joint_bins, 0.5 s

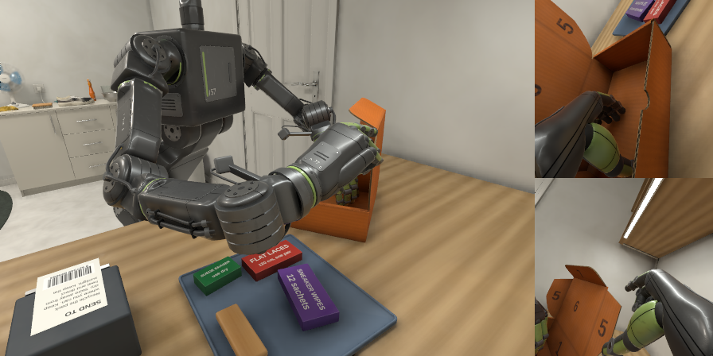R joints 32 38 -2 65 131 -78 -66, 538 -288 198, 24 86 -44, 37 34 86, 61, tips 15 -5 125, 15 99 126, 6 43 74, -10 41 66, -21 39 60. L joints 47 16 -65 101 31 -72 18, 457 -52 17, 12 8 -99, -63 77 -1, 74, tips 12 -1 124, 21 -94 125, 4 -87 125, -12 -90 121, -27 -91 109. Torso joints 374. Base. Camera 610 -737 349, -42 83 -38, 90 44 -3

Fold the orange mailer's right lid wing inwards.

127 136 117 121 119 154 189 160 128 128 128 128 128 128 128 128 128 128 128 128 128 128 128 128 128 128 128 128 128 128 158 128 128 128 128 128 128 128 128 128 128 128 128 128 128 128 128 128 128 128
